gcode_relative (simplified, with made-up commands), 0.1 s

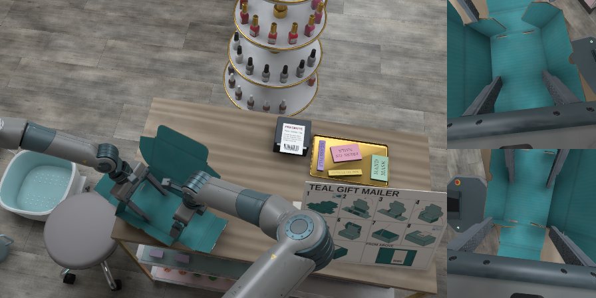R 527 -58 86, -6 22 -97, 99 -8 -8, 128. L 540 66 19, -5 -52 -85, -100 10 0, 90. Base. Camera 192 -352 1339, 42 20 -88, 40 -92 -1

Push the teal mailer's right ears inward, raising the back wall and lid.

T1 G91 G1 X0.3 Y0.4 Z-2.5 A0.0 B-2.1 C-0.2 S128.0
T2 G91 G1 X0.0 Y0.0 Z0.0 A0.0 B0.0 C0.0 S90.2
